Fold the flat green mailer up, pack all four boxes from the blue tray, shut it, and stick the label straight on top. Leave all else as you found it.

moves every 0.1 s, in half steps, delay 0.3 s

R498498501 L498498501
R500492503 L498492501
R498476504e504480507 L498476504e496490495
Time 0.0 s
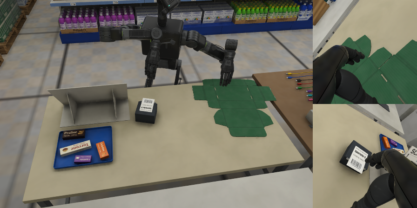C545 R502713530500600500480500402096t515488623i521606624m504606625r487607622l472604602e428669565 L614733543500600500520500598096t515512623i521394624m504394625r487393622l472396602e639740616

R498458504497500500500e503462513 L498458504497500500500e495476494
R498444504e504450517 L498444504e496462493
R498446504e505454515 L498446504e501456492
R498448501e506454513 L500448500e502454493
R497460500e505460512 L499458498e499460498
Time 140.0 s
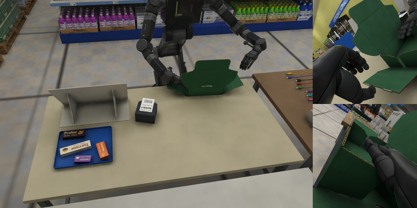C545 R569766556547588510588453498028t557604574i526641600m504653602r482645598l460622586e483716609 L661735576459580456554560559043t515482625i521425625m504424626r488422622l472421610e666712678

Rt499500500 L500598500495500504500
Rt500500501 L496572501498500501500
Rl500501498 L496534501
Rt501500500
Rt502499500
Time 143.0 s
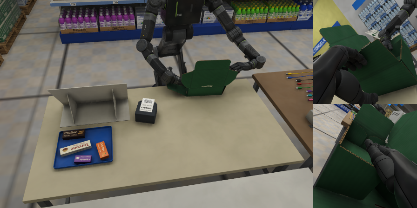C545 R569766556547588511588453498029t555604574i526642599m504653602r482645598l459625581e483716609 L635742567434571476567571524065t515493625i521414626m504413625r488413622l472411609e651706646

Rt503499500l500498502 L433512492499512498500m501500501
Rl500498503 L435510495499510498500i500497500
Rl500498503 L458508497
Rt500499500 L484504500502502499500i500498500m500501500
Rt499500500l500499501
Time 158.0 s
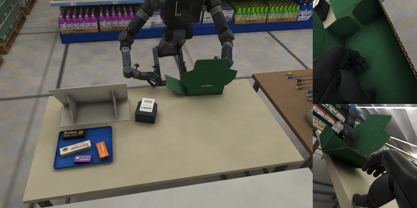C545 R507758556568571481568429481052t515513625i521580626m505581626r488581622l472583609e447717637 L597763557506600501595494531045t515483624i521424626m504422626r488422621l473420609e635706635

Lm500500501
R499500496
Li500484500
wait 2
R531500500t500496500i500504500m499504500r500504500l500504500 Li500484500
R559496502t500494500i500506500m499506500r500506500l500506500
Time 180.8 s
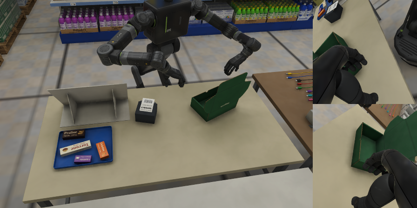C545 R530716506500600500597500525064t515507624i521586625m504586625r488587621l472589609e435678521 L640736574502600500596498527065t515493624i521414625m504414625r488414621l473411609e643697650

L526498543500512500500
hold
hold
L499498498
hold
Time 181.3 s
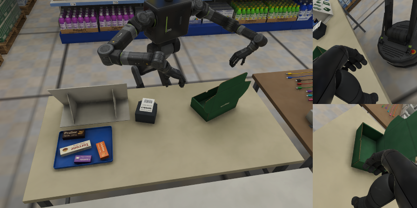C545 R530716506500600500597500525064t515507624i521586625m504586625r488587621l472588609e435678521 L651736592500600499600500510065t515493624i521414625m504414625r488414621l473411609e645693658

hold
R497496503 L501498502
hold
hold
hold
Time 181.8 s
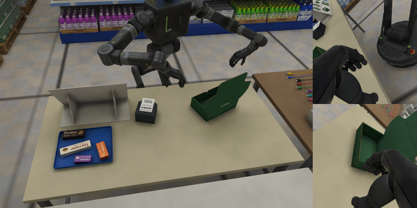C545 R530716506500600500597500526064t515507624i521586625m504586625r488587621l472588609e435678521 L652736591500600500600500510065t515493624i521414625m504414625r488414621l473411609e645693658

Le504492502
Le511476507
Le515462508
Le515458508
Le514460504
Le513462502
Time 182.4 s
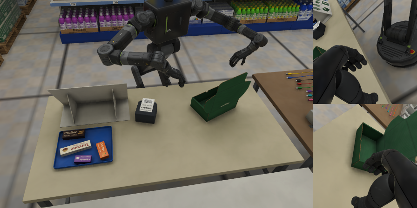C545 R530716506500600500597500526064t515507624i521586625m504586625r488587621l472588609e435678521 L652736591500600500600500510065t515493624i521414625m504414625r488414621l473411609e646689659

Le511462504
Le510464502
Le508466501
Le507466499
Le507464496
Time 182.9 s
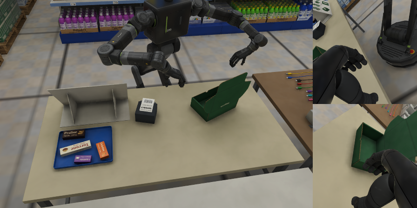C545 R530716506500600500597500525064t515507624i521586625m504586625r488587621l472588609e435678521 L652736591500600500600500510065t515493624i521414625m504414625r488414621l473411609e650679660

Le508462494
Le506468492
Le505470493
hold
L498498501
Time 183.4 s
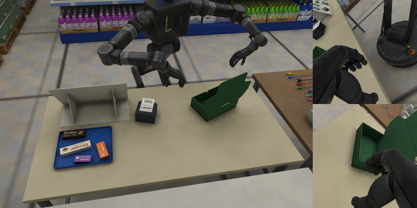C545 R530716506500600500597500526064t515507624i521586625m504586625r488587621l472588609e435678521 L652736591500600500600500510065t515493624i521414625m504414625r488414621l473411609e651670659

hold
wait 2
B497499494
B492496481
B487493466
B481490453
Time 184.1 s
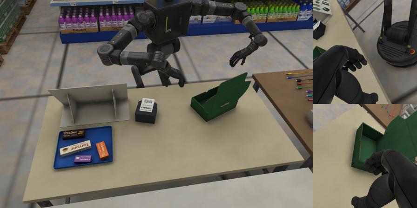C545 R530716506500600500597500525064t515507624i521586625m504586625r488587621l472588609e434678522 L652736591500600500600500510065t515493624i521414625m504414625r488414621l473411609e652667658

B476487443
B472485434
B471485428
B470485425
B469485425
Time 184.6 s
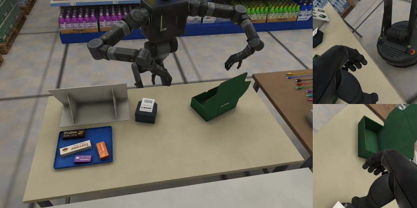C545 R502716511500600500600500510064t515507624i521586625m504587625r488587621l472588609e407677545 L636736577500600500600500494065t515493624i521414625m504414625r488414621l473411609e645667641

B470486429
B473487436
B477488444
B483491456
B488494469
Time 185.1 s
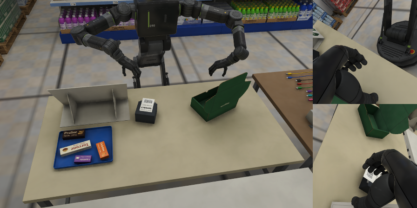C545 R458716530500600500599500483064t515507624i521586625m504587625r488587621l472588609e376678588 L604736558500600500595500468065t515493624i521414625m504414625r488414621l473411609e631668617

B494497484
B500498493
B507496491
B514492481
B521488470
